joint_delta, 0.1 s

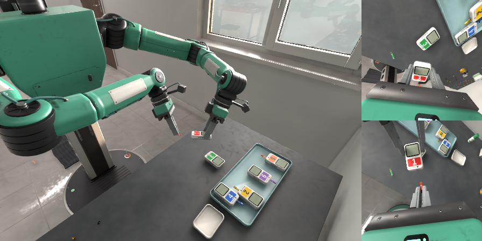R joints 83 -9 -98 93 -128 89 60, 508 204 115, 51 3 -86, 60 -72 34, 5. L joints 58 54 -59 93 -82 84 69, 595 284 108, -8 -47 -88, 61 -72 33, 44. Torso joints 633. Camera 902 -141 589, -57 53 -63, 70 72 -2

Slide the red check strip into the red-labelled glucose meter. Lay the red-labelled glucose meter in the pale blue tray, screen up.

R500498500494500498497495 L500500500500500500500486
